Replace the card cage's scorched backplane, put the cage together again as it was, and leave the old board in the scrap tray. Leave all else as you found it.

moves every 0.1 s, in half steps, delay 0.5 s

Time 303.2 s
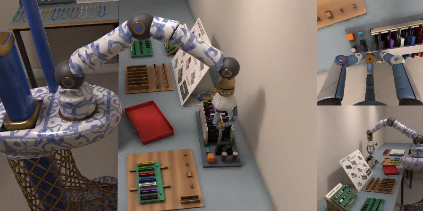C539 R556717488500600500564500577022t500480647i516509646m484509647e484625510

R500498502500412500500t500511495i488492493m513494493
R500498502500394500500t500512494i487491492m515493492
R500496502502388498500t500514493i485490491m517492490
R500496502502388498500t500515493i484489490m518492490
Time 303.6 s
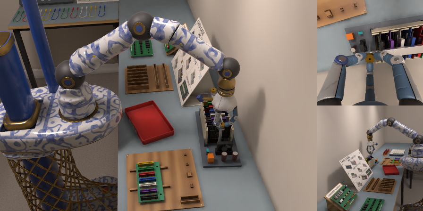C539 R556718488500600500558500581020t500481646i515509645m485508645e484625510

R502498502502388500500e498498480
R502496502500388500500
R502496502500396500500
R500498500500434500500
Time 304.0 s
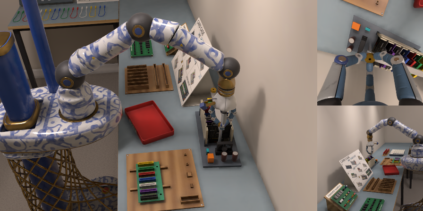C539 R556718488500600500492500600019t500481645i515509645m485507645e483624505

R500498500500474500500
hold
hold
Rt500511495i486492492m512493493
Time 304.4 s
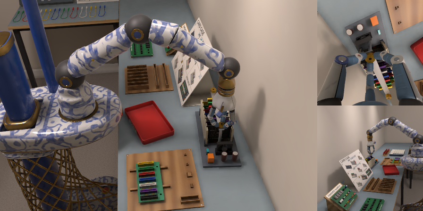C539 R556718488499600500424500565019t500482645i516509645m486508645e482624500

Rt500504499i495497498m504497498
Rt500499500i501500500m499500500
Rt500499500i501500500m499500500
Rt500498500i501500500m499501500
Rt500498500i501501500m498501500
Rt500496500i503502500m497502500
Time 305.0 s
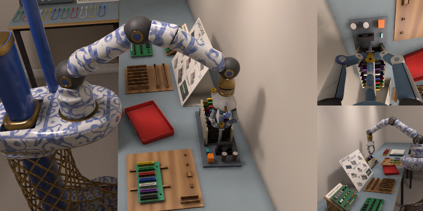C539 R556717488500600500417500556022t500481646i518510646m485509645e482624499

hold
Rm497502500
Rt500498500i502501500m496502500
R500500500500508500500m497502501
R500500500500544500500t500498501i501501501m497501501
R500498500500582500500
R500498500500604500500
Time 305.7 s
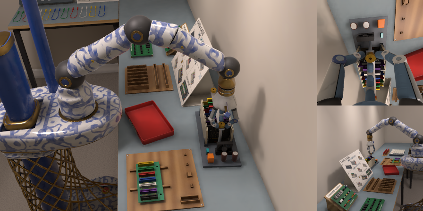C539 R556717488499600500417500556030t500476646i521512646m482511645e482624499

R500500500500610500500
R500500500500610500500
R500500500498610500500e503504530
R498500500498608500500
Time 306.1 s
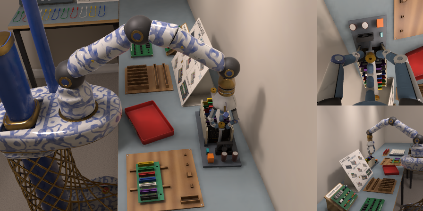C539 R556717488500600500431500572035t500474647i522513646m478513646e483624501

R498500500500608500500
R500500500500610500500
R500500500500610500500
R500500500500608500500e505510529
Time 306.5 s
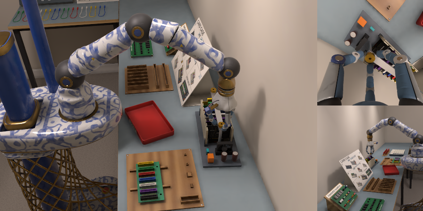C539 R556717488500600500502500600036t500474647i523513647m477513646e483624506

R500498500500608500500
R500498500500610500500
R500500500500610500500
R500500498498608500500
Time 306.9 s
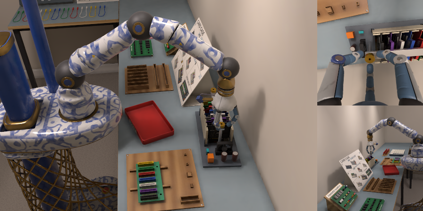C539 R556717488500600500572500569036t500474647i523513647m477513646e484625511

R500500500498608500500
R500500500500610500500
R500500498500610500500
R500500498500608500500e506518527
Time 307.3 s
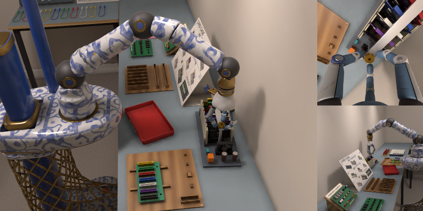C539 R556717488500600500600500498036t500474647i523513647m477513646e485627516

R498500500500608500500
R500500500498610500500
R500500500498610500500
R500500500498610500500
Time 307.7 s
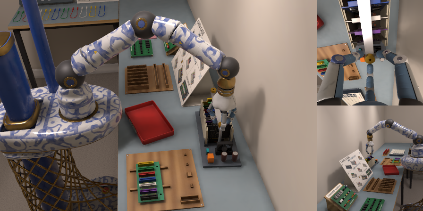C539 R556717488500600500569500428036t500474647i523513647m477513646e486630520

R498500500500610500500
R500500500500610500500
R500500500498602500500t500504500i497498500m502499501e504518518
R500500500498566500500t500506500i495497500m504498501
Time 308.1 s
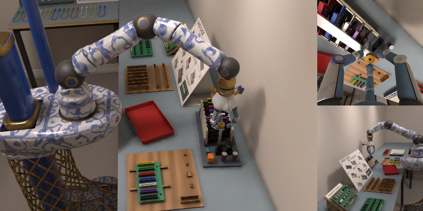C539 R556717488500600500497500400036t500474647i523513647m477513646e487633525

R500498500500528498500t500506500i495497500m505498500
Rt500505500i495497500m506497500
R500500500500502500500t500503498i496498498m504497498
Rt500507497i491495496m509494496
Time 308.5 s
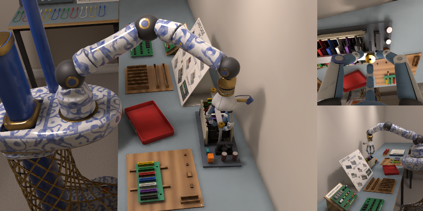C539 R556717488500600500427500431036t500474647i522513647m477513646e488637528

Rt500511495i487493493m513492493
R500500500500498500500t500512494i484491491m516491491
R500498500500492500500t500512495
R500496500500478500500m515490492
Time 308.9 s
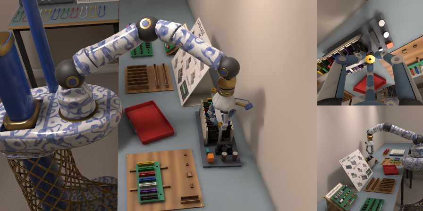C539 R556717488500600500414500448023t500481647i517510647m483510647e488637529

R500496500500446500500i485490492
R498498500500412500500
R498498500502394500500e495486488
R500498500502392500500
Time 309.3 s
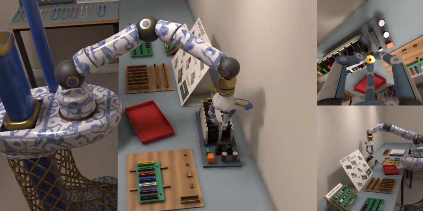C539 R556718488500600500415500448019t500483646i515509646m484510646e488637529

R500498500500392500500t500511495i487491492m515493492
R500498502500392500500t500510495i488491493m514493493
R498498500500392500500i489492493
R500498500502392502500i489492494m513493493
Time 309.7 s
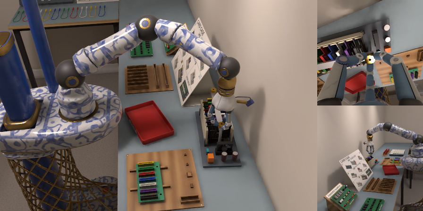C539 R556717488500600499447500415019t500483646i515509646m484509646e487635527

R500498500502392502500
R500498500502392500500t500511495i487491492m514492492e495488484
R500498500500392498500
R500498500500392500500
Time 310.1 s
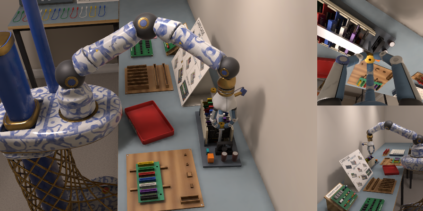C539 R556717488500600499522499402020t500483646i515509646m484509646e486631523

R500498500500390500500t500512494i486491492m515492491
R500498500502390500500m516492491
R500498500502392500500m515492492
R500498500500392500500
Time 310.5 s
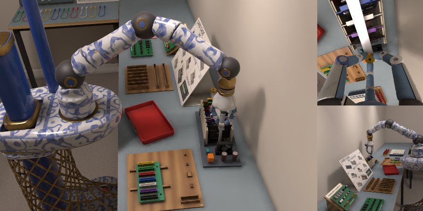C539 R556717488500600500584500445020t500482646i515509646m484509646e485628519

R500498500500392500500e496494482
R502498500500392500500
R502498500500392500500
R502498500502392500500
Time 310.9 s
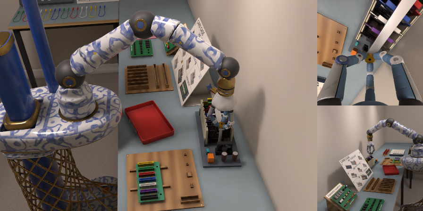C539 R556717488500600500598500521019t500482646i515508646m484509646e484626513

R502498500502392500500
R502498502500392500500
R502498502500390498500e496496482
R502498502502392500500
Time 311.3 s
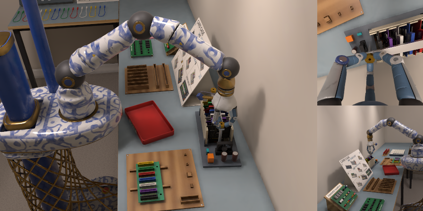C539 R556717488500600500555500583019t500482646i515508646m485509646e484625509

R502498502502392500500
R502498502502398500500t500510496i488493494m510493495
R502498502500430498500t500503499i496497498m503497498
R502498502500468498500t500499500i500500499m499500500
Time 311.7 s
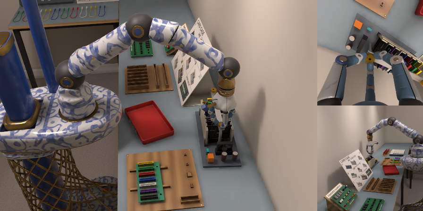C539 R556717488500600500481500598019t500482646i516508646m486509646e483624504

Rt500498500i501500500
Rt500498500m499500500
R500500502500500500500t500497500i501500500m498501500
Rt500494500i503502499m494503500
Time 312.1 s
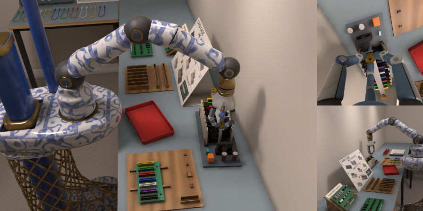C539 R556717488499600500420499560020t500482646i516509646m486510646e482624499

Ri504503499
R500500500500520500500m495502500
R500500500500562500500t500498500
R500500500500596502500
